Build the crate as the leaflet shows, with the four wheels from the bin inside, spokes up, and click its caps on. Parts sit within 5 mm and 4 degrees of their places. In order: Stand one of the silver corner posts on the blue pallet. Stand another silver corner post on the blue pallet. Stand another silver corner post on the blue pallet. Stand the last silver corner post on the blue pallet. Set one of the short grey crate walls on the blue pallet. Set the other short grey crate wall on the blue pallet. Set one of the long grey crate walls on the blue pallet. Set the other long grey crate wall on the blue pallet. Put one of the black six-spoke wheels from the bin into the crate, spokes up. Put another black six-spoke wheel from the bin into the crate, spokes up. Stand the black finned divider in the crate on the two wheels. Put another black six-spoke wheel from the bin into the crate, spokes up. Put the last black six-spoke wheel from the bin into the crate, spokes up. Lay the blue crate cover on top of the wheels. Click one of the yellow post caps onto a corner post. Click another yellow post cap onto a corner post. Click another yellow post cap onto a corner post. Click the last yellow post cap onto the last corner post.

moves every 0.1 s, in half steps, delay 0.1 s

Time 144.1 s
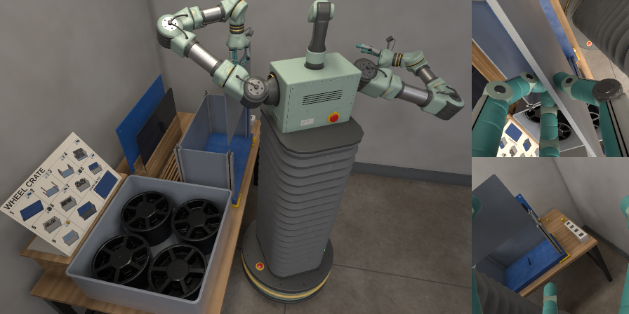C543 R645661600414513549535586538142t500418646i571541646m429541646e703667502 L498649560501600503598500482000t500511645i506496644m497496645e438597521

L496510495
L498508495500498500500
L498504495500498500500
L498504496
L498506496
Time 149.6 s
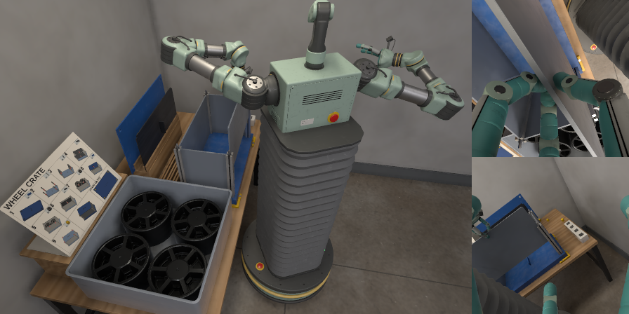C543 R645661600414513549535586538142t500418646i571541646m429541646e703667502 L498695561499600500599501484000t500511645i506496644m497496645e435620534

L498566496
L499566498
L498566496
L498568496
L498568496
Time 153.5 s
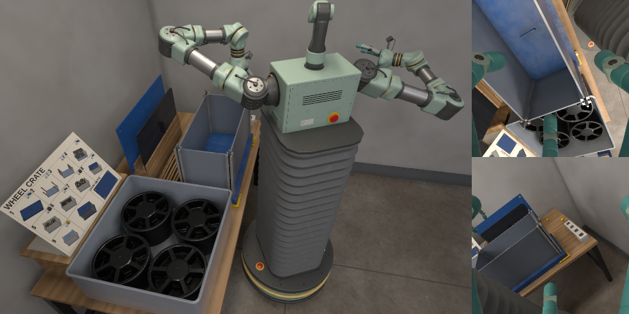C543 R645661600414513549535586538142t500418646i571541646m429541646e703667503 L498675562499600500599501484099t500558647i550471646m450471647e436609528

B487499535
L499496492 B480498551
B475497561
B473497567
B474497566
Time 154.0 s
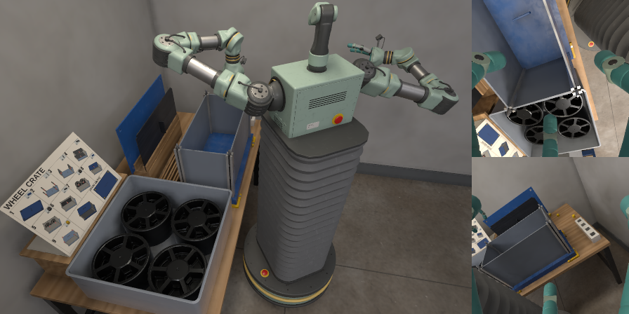C543 R630661602407513535528586543142t500418646i571541646m429541646e703668517 L491675541499600500600501500099t500558647i550471646m450471647e436609494

B477498558
B483498545
B490499528
B496500513
B499504514
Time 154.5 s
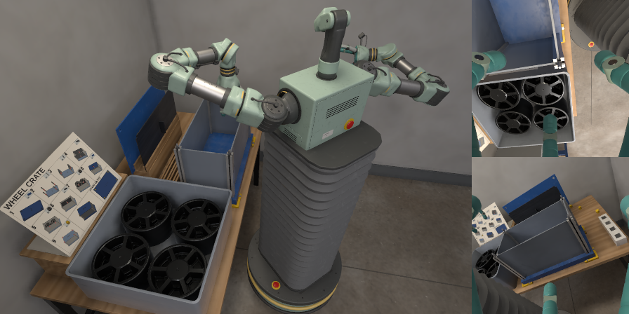C543 R616661602403513519521586547142t500418646i571541646m429541646e701667530 L488674519499600500599501516099t500558647i550471646m450471647e440609469

B498510529
B496516547
B495520560
B494521566
B494521566
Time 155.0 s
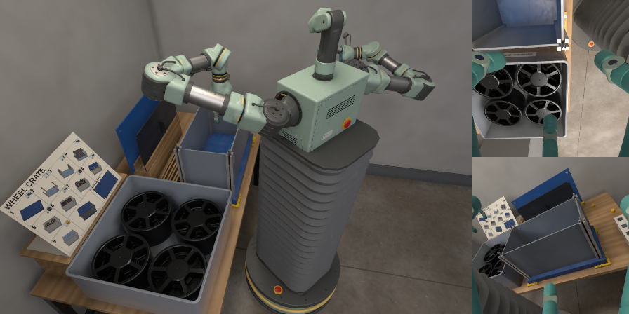C543 R596661603401513507515586549142t500418646i571541646m429541646e690667539 L479675505499600499596501528099t500558647i550471646m450471647e438609447

B495520560
B496516549
B498510533
B499504515
hold
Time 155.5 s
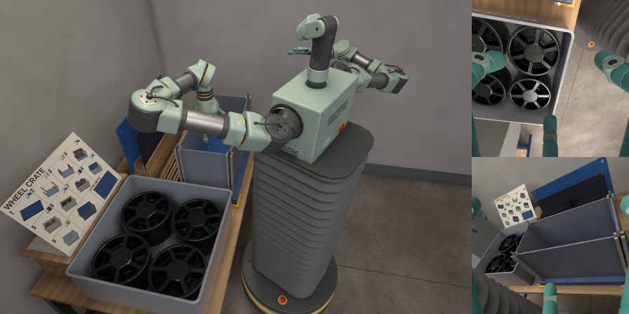C543 R564660596402514487505586551142t500418646i571541646m429541646e669667554 L469675477500600500588500547099t500558647i550471646m450471647e440609414

hold
hold
hold
hold
hold
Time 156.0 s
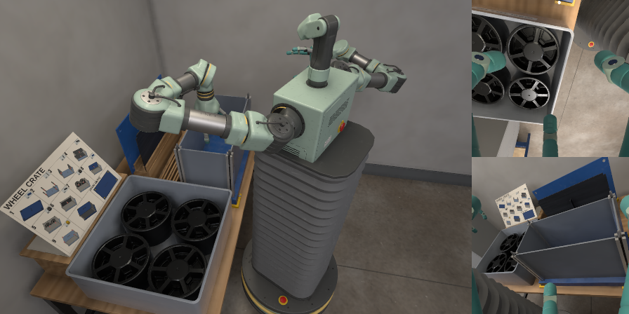C543 R565661597402513487505586551142t500418646i571541646m429541646e670667554 L470675478499600499588501547099t500558647i550471646m450471647e440609414

hold
hold
hold
R501500497 L501502497
R500510496e499514503 L500512496e500514500
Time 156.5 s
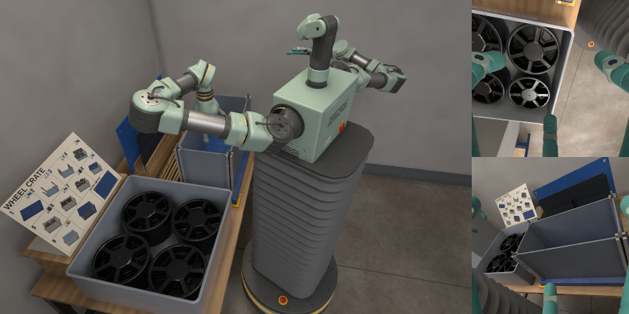C543 R564661597402513487505586551142t500418646i571541646m429541646e670667554 L470675478499600500588501547099t500558647i550471646m450471647e440609414

R500526496e499530503 L500528496e500532500
R500546496e499548503 L500548496e500550500
R501560497e499558503 L500562496e499562503
R501564497e498560501 L501566497e497564503
R501560497e498556501 L501560497e497560503
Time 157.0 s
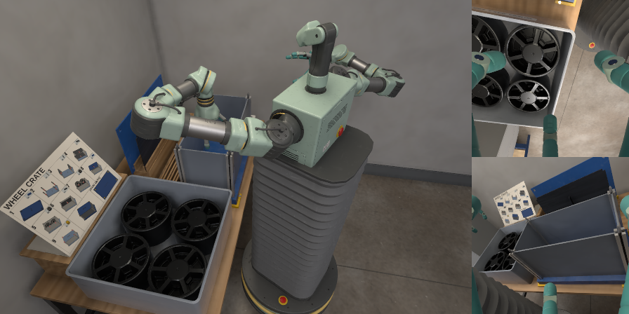C543 R565669596402513487505586551142t500418646i571541646m429541646e670676553 L470683477499600500588501547099t500558647i550471646m450471647e440618415

R501550497e499552503 L501550497e499554503
R500548496e499550503 L501548497e500552500
R500548496e499552503 L500550496e500552500
R500548496e499550503 L500550496e500552500
R501546497e499550503 L500548496e500550500
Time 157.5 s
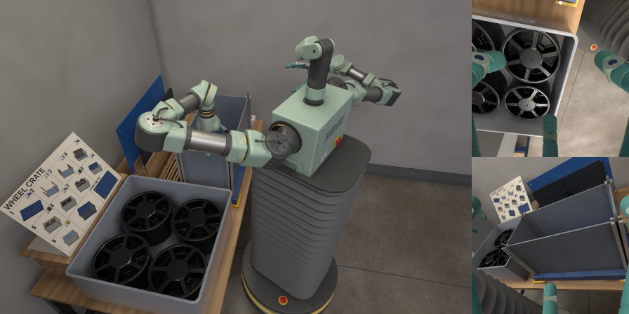C543 R565681596402513487505586551142t500418646i571541646m429541646e670688553 L470695478499600499588501547099t500558647i550471646m450471647e440630415

R501542497e500548504 L501544497e500548500
R501532497e499544507 L501532497e504542498
hold
hold
hold
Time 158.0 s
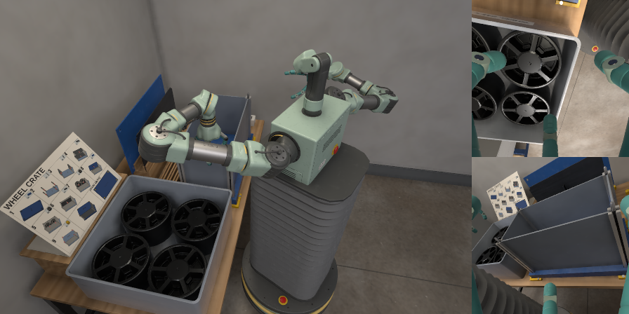C543 R565689597402513487505586551142t500418646i571541646m429541646e670695554 L470703477499600499588501547099t500558647i550471646m450471647e441637414

hold
hold
hold
L473504494500496500500
L444508492500492500500
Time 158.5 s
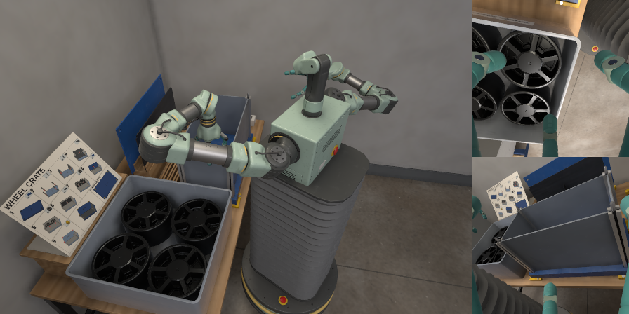C543 R565689597402513487505586551142t500418646i571541646m429541646e670695554 L469702478499600499588501547099t500558647i550471646m450471647e440637414

L406512490500486500500
L380514486500482500500
L364516484500480500500
L358516482501478502500
L358518480501478502500
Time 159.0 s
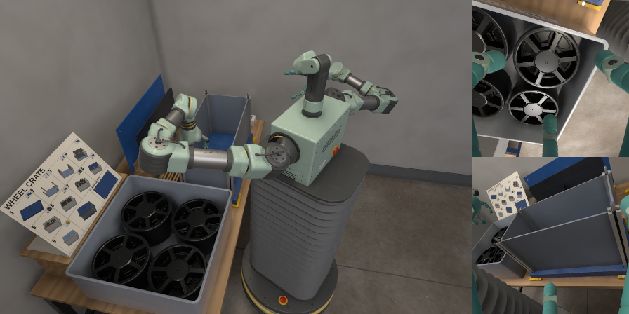C543 R565689596402513487505586551142t500418646i571541646m429541646e670695554 L446705476500600499582500557099t500558647i550471646m450471647e441642406

L359520473501478502500
L363524463501478502500
L366526450501478502500
L374532434501478502500
L385536420501478502500
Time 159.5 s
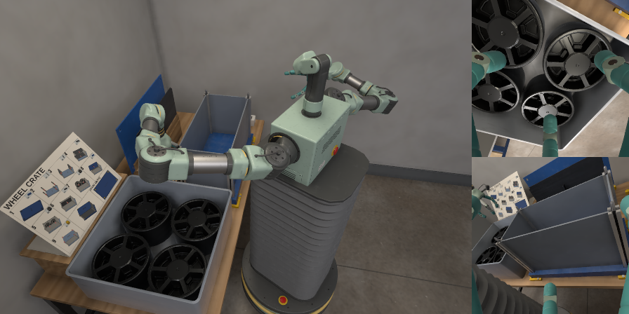C543 R565689596402513487505586551142t500418646i571541646m429541646e670695554 L417711468500600500572500570099t500558647i550471646m450471647e440647402

L399538405501480502500
L410540396499480503500
L422542384498482501500
L432544377500482500500
L441546373500484500500e518528448
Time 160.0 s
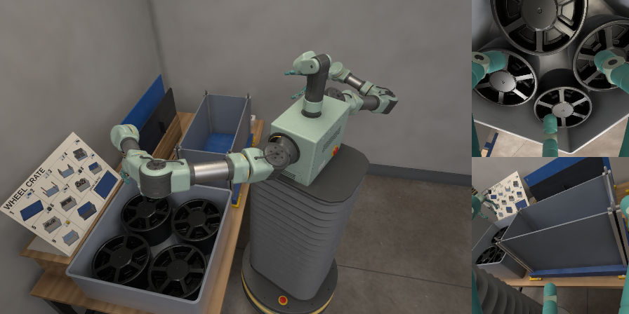C543 R565689596402513487505586551142t500418646i571541646m429541646e670695554 L398719447500600500561500579099t500558647i550471646m450471647e442653392

L445546371501484502500e516526453
L446544373499484503500
L446546373499484503500
L446552375498484501500
L448560379500484500500
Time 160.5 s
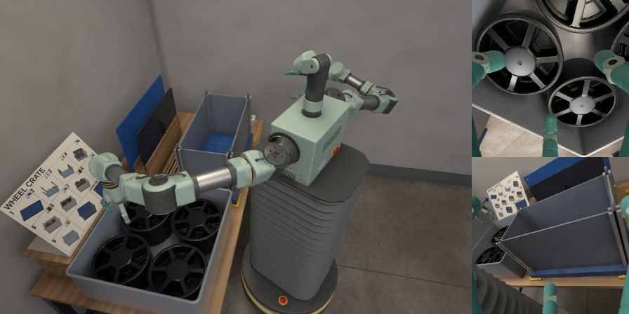C543 R564689596402513487505586551142t500418646i571541646m429541646e670695554 L386730420500600500552500586099t500558647i550471646m450471647e445659384

L456578392500486500500
L463596412501488502500
L475612439
L486618464499496503500
L494604483
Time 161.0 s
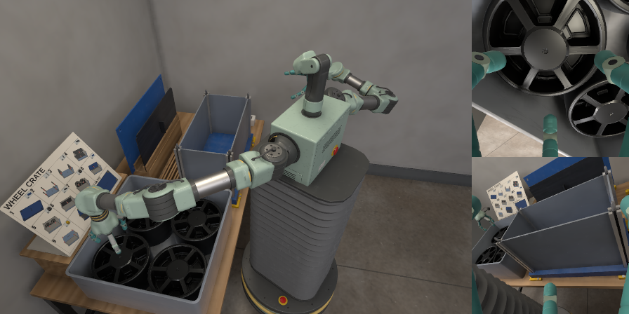C543 R564689596402514487505586551142t500418646i571541646m429541646e670695554 L378750403501600500545499589099t500558647i550471646m450471647e443669387

R502498499 L499582494
L501548497
hold
hold
hold
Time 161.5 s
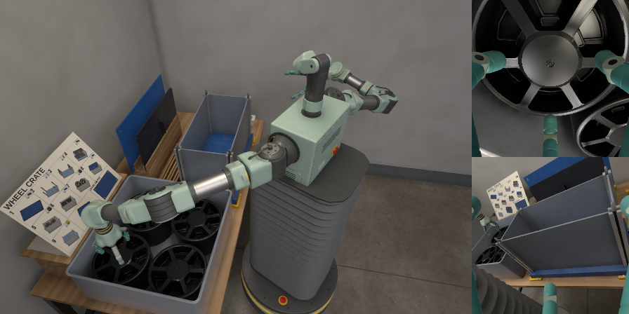C543 R564689596402513487505586551142t500418646i571541646m429541646e670695554 L378761403500600500545500589099t500558647i550471646m450471647e442675390

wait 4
L504496500
hold
hold
hold
L500518500
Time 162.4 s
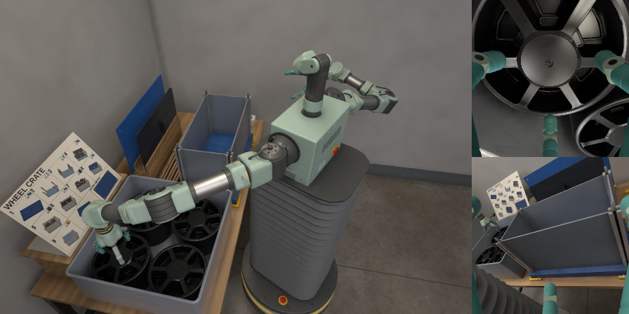C543 R564689596402513487505586551142t500418646i571541646m429541646e670695554 L378761403500600500545500590099t500558647i550471646m450471647e442675390

L500540500
L500566500500498500500
L500576500
L500572500
L502558499500500500500
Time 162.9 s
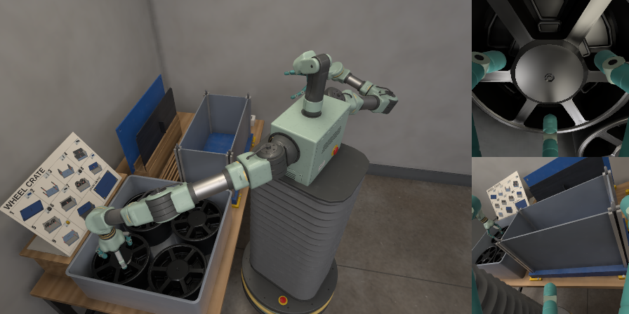C543 R564689596402514487505586551142t500418646i571541646m429541646e670695554 L378772403500600500544500590099t500558647i550471646m450471647e441681394

L502534499
hold
hold
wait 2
Lt500494500i495503501m504503500
hold
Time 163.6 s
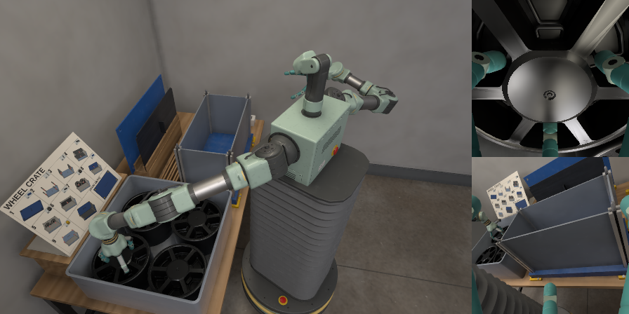C543 R564689596402513487505586551142t500418646i571541646m429541646e670695554 L378778403500600500544500590099t500558647i550471646m450471647e441687399

Li495503500m504503500
Li496503500m504503500
Li496503500m504502500
Lt500498500i500501500m505502500
Lt500496500m500499500
Lt500495500
Lt500499500i498501500m502501500
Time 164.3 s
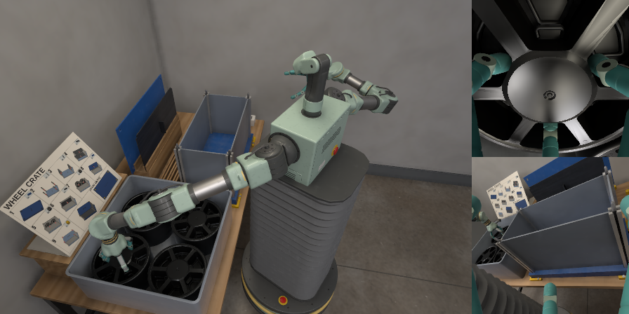C543 R564689596402513487505586551142t500418646i571541646m429541646e670695554 L378778403500600500544500590086t500550647i545474647m455474647e441687399

Lt500488498i482510497m519511497
Lt500475494i466519490m534520490
Lt500466490i457524482m544525482
L502488499m543524482
L502474499i458523483
L502456499
L502436499
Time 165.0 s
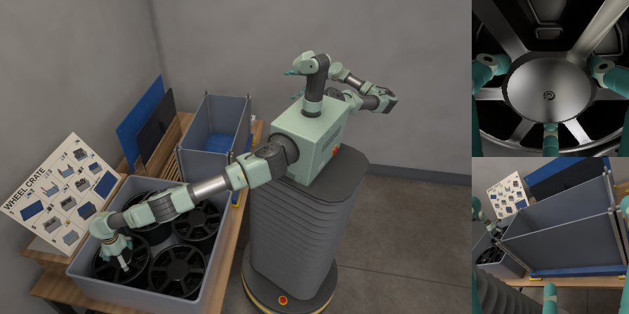C543 R564688596402514487505586551142t500418646i571541646m429541646e670695554 L378777403501600500544500590080t500547646i543476646m457476646e441686397

L504412500
L505380502
L503358503
Re498498505 L504346505e510420465
L510348513e513420470
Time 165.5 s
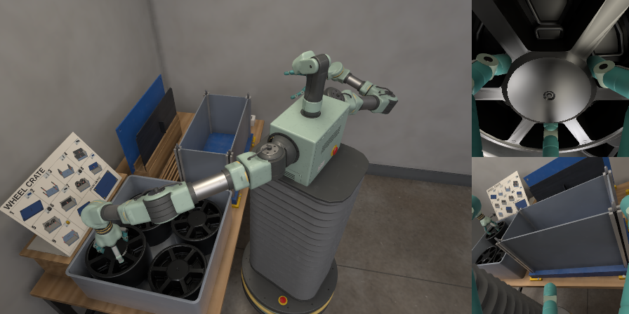C543 R564688596402514487505586551142t500418646i571541646m429541646e670695553 L378756403500600500544500590080t500547646i543476646m457476646e443672388

L517350528500502500500e515426474
L524358548i457522483m543523482
L534368570500504500500
L542380589500504500500
L547392601500506500500
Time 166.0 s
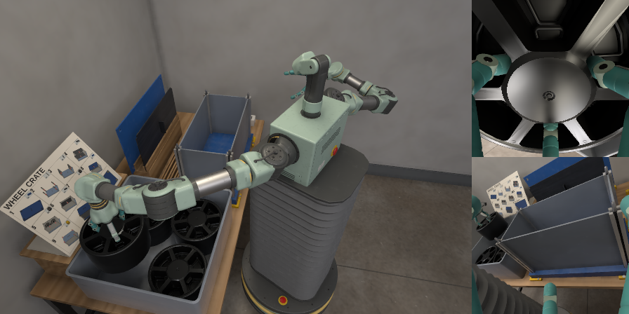C543 R564688596402514487505586551142t500418646i571541646m429541646e670695554 L382730412500600500546500589080t500547646i542476646m457476646e446659383

L551400609500506500500
L552406611500506500500
L553408610500506500500
L553410610500506500500
L553408610502506499500
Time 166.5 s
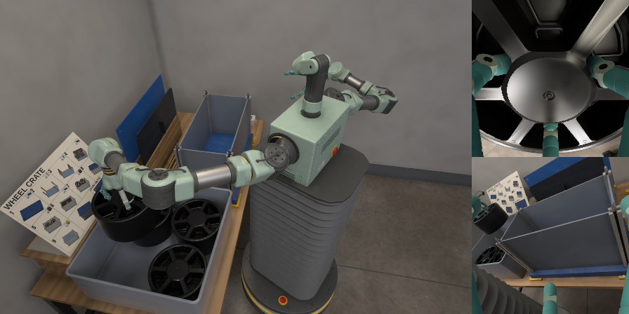C543 R564688596402514487505586551142t500418646i571541646m429541646e670695554 L392712435500600500549500587080t500547646i542476646m457476646e445651388

L553408610502506499500
L553410610500506500500
L556414611500506500500
L561420613500506500500i457521483m544522482
L566426613500506500500
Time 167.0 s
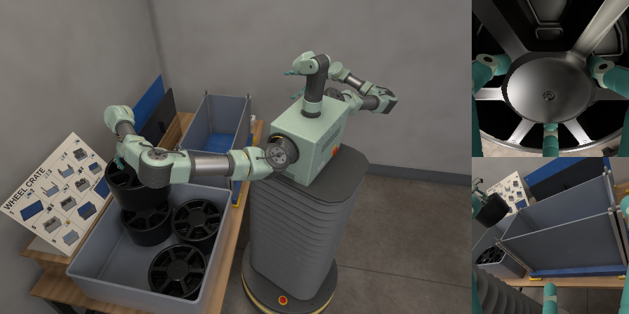C543 R564689596402514487505586551142t500418646i571541646m429541646e670695554 L403696458500600500553500585080t500547646i542476646m457476646e443641400

L570434613500506500500
L573442614500506500500
L579452614502506499500e496464585
L584460614502508499500e499468586
L587470612e501474590
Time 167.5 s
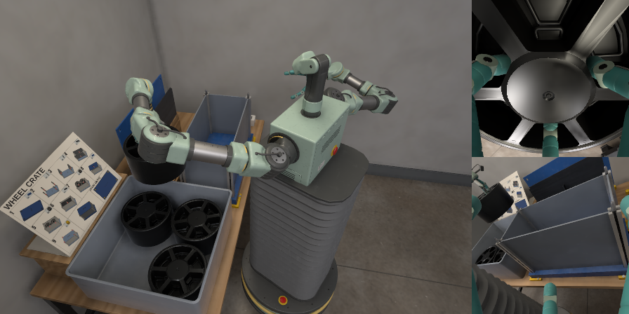C543 R564689596402514487505586551142t500418646i571541646m429541646e670695553 L417687482500600500557500582080t500547646i542475646m457475646e442633416

L589478611500508500500e502480593
L592486608500506500500e504484597
L592488608500508500500e507488600
L592490608e511492603
L594492607502506499500e517492606
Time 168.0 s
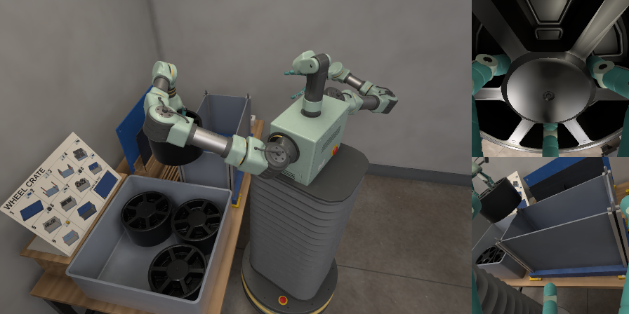C543 R564689596402514487505586551142t500418646i571541646m429541646e670695553 L436685506500600499561500579080t500547646i542475646m457475646e442630435

L594492607502506499500e523492610
L594492607502506499500e530494611
L590492604500506500500i456521483m544522482e535498613
L589490601500506500500e543498610
L576494587500506500500e541500596
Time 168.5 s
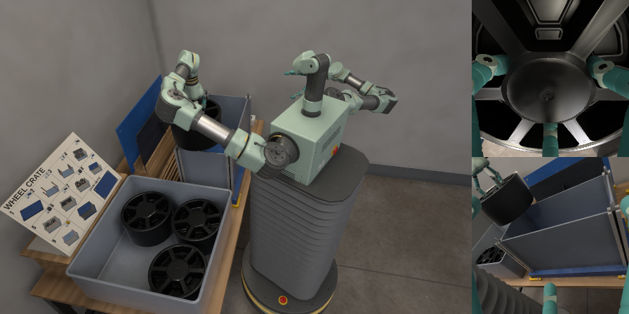C543 R564689597402513487505586551142t500418646i571541646m429541646e670695553 L453686526500600500564500577080t500547646i542475646m457475646e447630454

L560498565e533504575
L538498540e522504545
L518496516503502501500e513500525
Le508498512
hold
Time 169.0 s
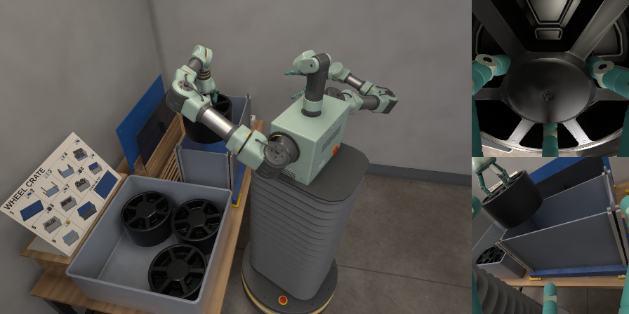C543 R564689597402513487505586551142t500418646i571541646m429541646e670695553 L463687538500600500566500575080t500546646i543475646m457475646e452630468

hold
hold
hold
hold
L502490495t500469491i455521482m545522481
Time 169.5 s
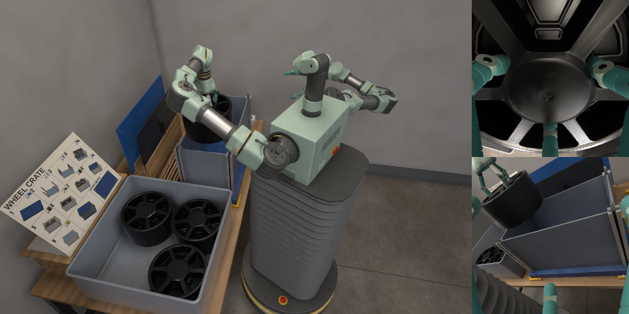C543 R564689597402513487505586551142t500418646i571541646m429541646e670695553 L463687538500600500566500575080t500546646i543475646m457475646e452630468

L501490493
hold
L501488493m544521482
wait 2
L503500497
L505512498498500501500
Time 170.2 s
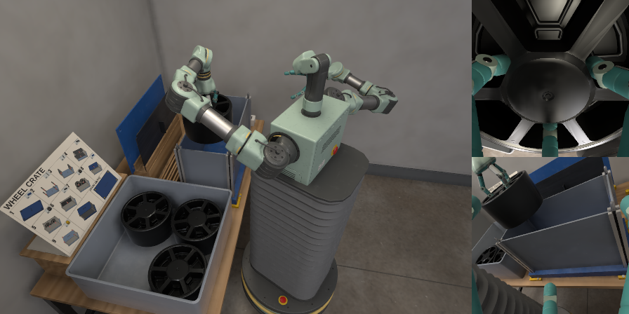C543 R564689597402513487505586551142t500418646i571541646m429541646e670695553 L463687538500600500566500575080t500546646i543475646m458475646e452630467

L505524498
L504528498
L504532498
L503534497
L502536495
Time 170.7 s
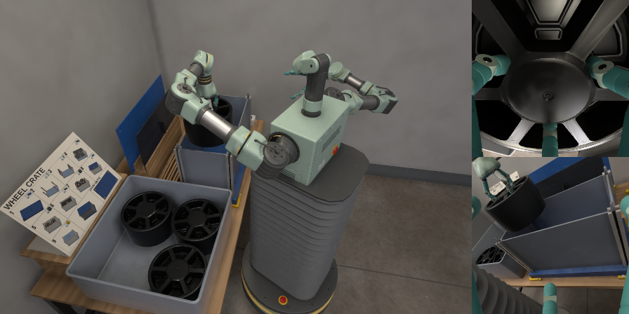C543 R564689597402513487505586551142t500418646i571541646m429541646e670695553 L463695538500600499566501575080t500546646i543475646m458475646e451635469

L502538495
L502548495
L502558495
L500570496t500470492i455520482
L502576495
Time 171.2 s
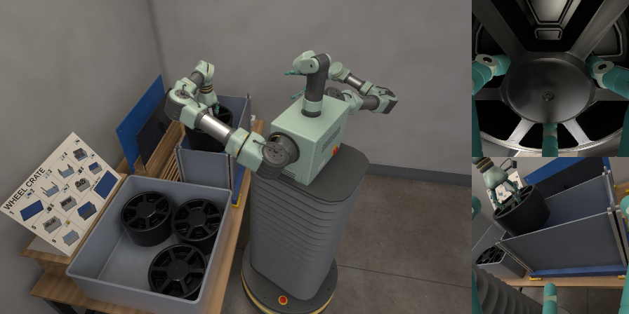C543 R564689597402513487505586551142t500418646i571541646m429541646e670695553 L463707538500600499566501575080t500546646i542475646m457475646e448643469

L500582496
L501582493
L501582493
L502582495
L502582495
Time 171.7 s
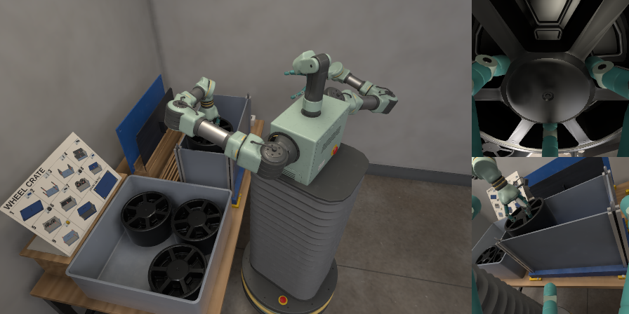C543 R564689597402513487505586551142t500418646i571541646m429541646e670695553 L463726538500600499566501575080t500546646i542474646m457475646e446655471

L502584495
L502582495
L502582495
L500582496
L502580495
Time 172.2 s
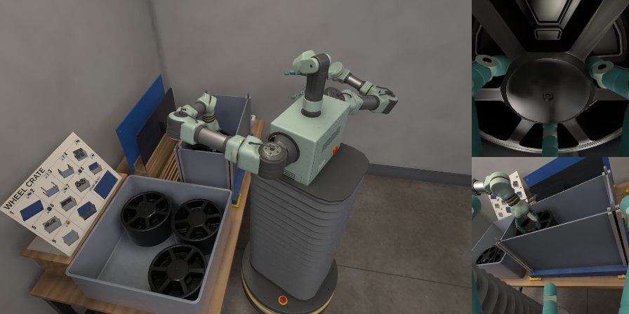C543 R564689597402513487505586551142t500418646i571541646m429541646e670695553 L463745537500600499566501575080t500546646i542474646m457475646e445668472

L502570495
L502558495
L501544497
L501534497t500471492m545520482
L502524499
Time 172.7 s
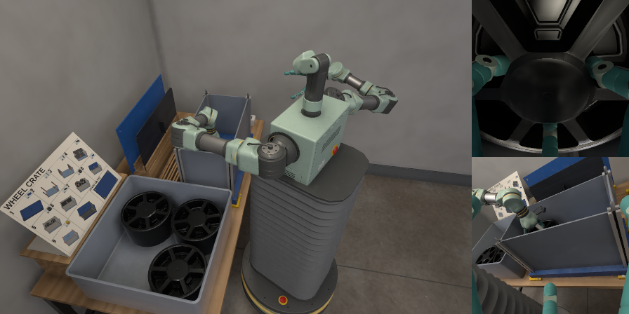C543 R564689597402513487505586551142t500418646i571541646m429541646e670695553 L463760537500600499566501575080t500546646i542474646m457475646e446676473

L502518499
L502516499
L502514499
L501506497
hold
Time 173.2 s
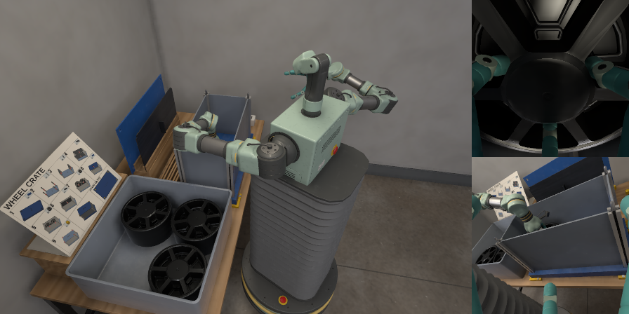C543 R564689597402513487505586551142t500418646i571541646m429541646e670695553 L463767538500600499566501575080t500546646i542474646m457474646e447681474

hold
hold
L501500497t500478495i466517490m535517489
Lt500493499i487505499m513506499
L501498497t500501500i501500500m499500500
L500492496t500502500i502499500m499499500
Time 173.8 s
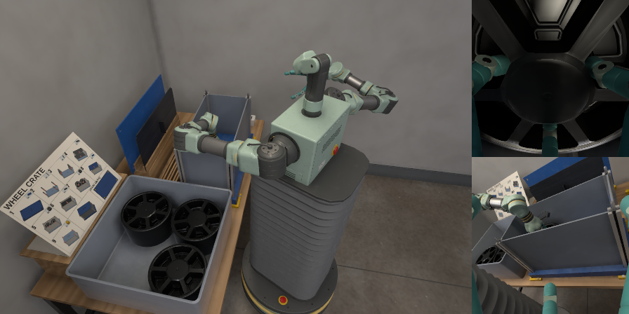C543 R565689596402513487505586551142t500418646i571541646m429541646e670695553 L463767538500600499566501575082t500546646i543474647m456474647e448681474

L500474496t500503500i502499500m498499500
L500448496t500504500i503498500m497498500
L501414497t500510500i507496500m493496500
L501390497i505498500m494497500
L501374497t500505500m498499500
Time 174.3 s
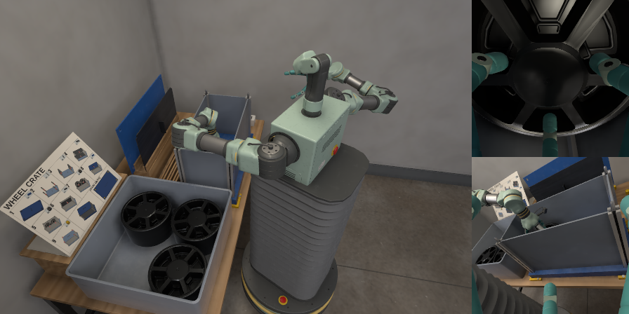C543 R564689596402513487505586551142t500418646i571541646m429541646e670695554 L463756538500600499566501575099t500557646i550470647m450470647e446673473

L501368497
L501366497
L499366498
L500364496
L500366496
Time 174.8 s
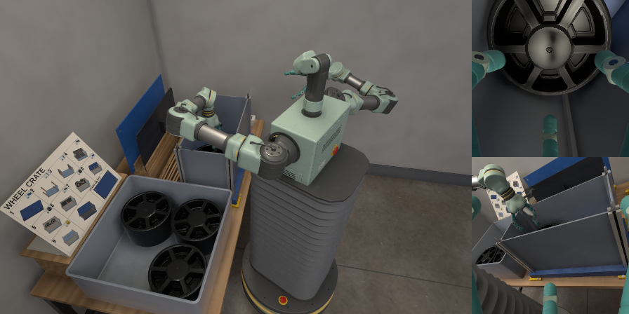C543 R565689596402513487505586551142t500418646i571541646m429541646e670695553 L463731538500600500566501575100t500558646i550471647m450470647e445658471

L500370496
L501380497
L501400497
L501424497
L501454497
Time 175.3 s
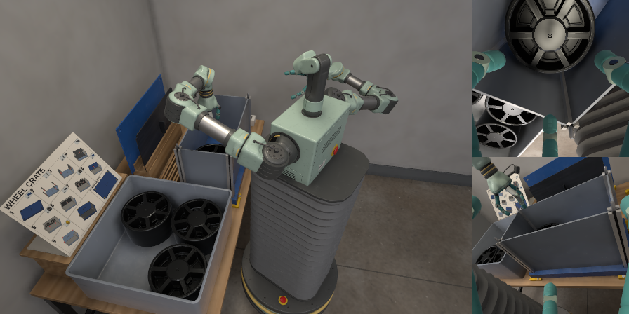C543 R565689596402513487505586551142t500418646i571541646m429541646e670695554 L463705538500600499566501575100t500558646i550471647m450470647e449640469

hold
hold
hold
hold
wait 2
B503494502
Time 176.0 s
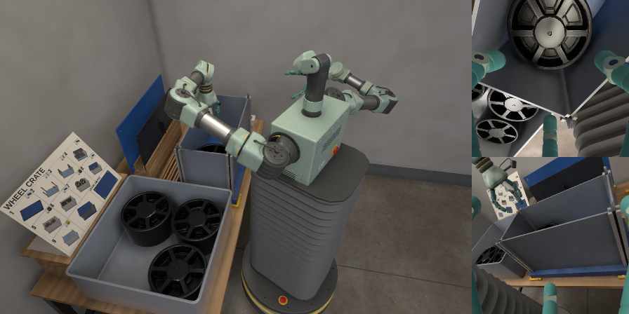C543 R565689596402513487505586551142t500418646i571541646m429541646e670695554 L463703538500600499566501575100t500558646i550471647m450470647e449638469

B508484507
L501498502 B514472512
B519461515
B524452518
B527447521
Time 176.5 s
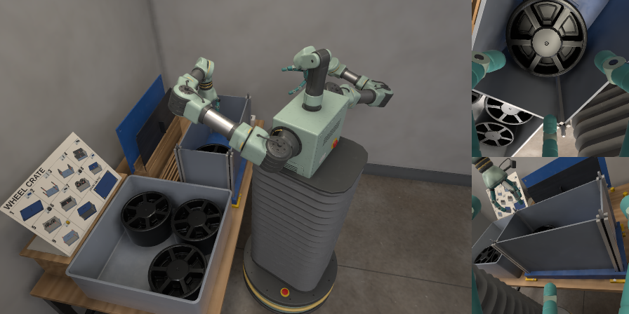C543 R562689613402514483503586551142t500418646i571541646m429541646e669695575 L463703550500600499563500578100t500558646i550471647m450470647e453639481

B529444522
B528444522
B527447521
B524453519
B520461516
